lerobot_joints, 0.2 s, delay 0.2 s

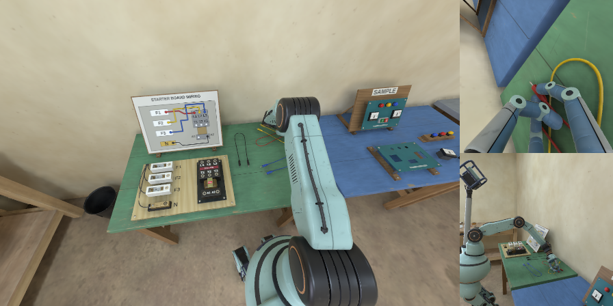R joints 20 61 71 -69 45 -57, 554 -406 18, 1 -74 -67, 0 67 -74, 19, tips 0 28 101, 9 3 144, -14 7 146. Torso joints 277. Base. Head -20 53. Camera 42 185 718, 56 -20 -80, -34 -94 0
{"j1.pos": 20.4, "j2.pos": 61.3, "j3.pos": 70.7, "j4.pos": -68.8, "j5.pos": 44.9, "j6.pos": -56.9, "grip.pos": 13, "thumb_x.pos": 0.0, "thumb_y.pos": 27.6, "thumb_z.pos": 101.0, "index_x.pos": 8.7, "index_y.pos": 3.4, "index_z.pos": 143.7, "middle_x.pos": -14.0, "middle_y.pos": 6.7, "middle_z.pos": 145.9, "t1.pos": 276.5, "forward.pos": 0.0, "left.pos": 0.0, "turn_left.pos": 0.0, "pan.pos": -19.8, "tilt.pos": 53.1}

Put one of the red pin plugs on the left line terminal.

{"j1.pos": 20.4, "j2.pos": 60.3, "j3.pos": 71.2, "j4.pos": -68.5, "j5.pos": 45.1, "j6.pos": -57.5, "grip.pos": 3, "thumb_x.pos": 0.0, "thumb_y.pos": 28.7, "thumb_z.pos": 102.0, "index_x.pos": 4.4, "index_y.pos": 4.7, "index_z.pos": 142.3, "middle_x.pos": -7.2, "middle_y.pos": 3.9, "middle_z.pos": 142.9, "t1.pos": 276.5, "forward.pos": -0.2, "left.pos": -0.1, "turn_left.pos": 0.0, "pan.pos": -19.8, "tilt.pos": 53.1}
